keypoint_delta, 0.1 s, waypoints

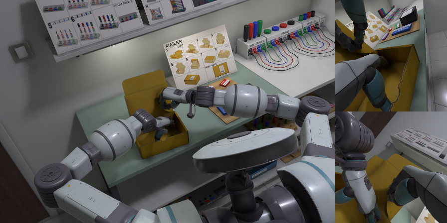R -116 918 1136, -42 82 38, -73 -56 40, 0, tips 20 50 153, 30 64 155, 6 62 154. L -133 1069 1060, 0 100 1, -40 1 -92, 119, tips 20 27 143, 30 -148 142, 7 -145 142. Base. Camera 1879, -7 64 76, 99 11 0

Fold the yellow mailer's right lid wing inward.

R491503509500498506500498507t500501499i499498499m500500500 L499512502501496492498504493t502505498i500501500m498498500 B500500500
